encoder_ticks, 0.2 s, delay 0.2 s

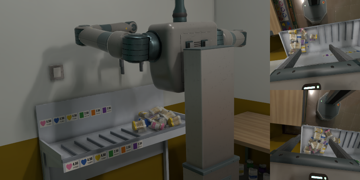R joints 85 74 -82 124 -84 90 -129, 460 -380 312, -3 11 -99, 1 99 11, 128. L joints 98 6 -86 90 -82 94 -96, 565 -82 389, 0 0 -100, 0 100 0, 128. Torso joints 923. Base. Camera -991 999 630, 80 -56 -19, -58 -81 -5
3016,2889,1117,3457,1092,3067,576,128,3163,2115,1065,3069,1113,3122,960,128,923,0,0,2048

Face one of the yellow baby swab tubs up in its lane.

3115,2838,916,3434,1031,2981,596,128,3167,2115,1064,3069,1117,3121,960,128,921,0,0,2048
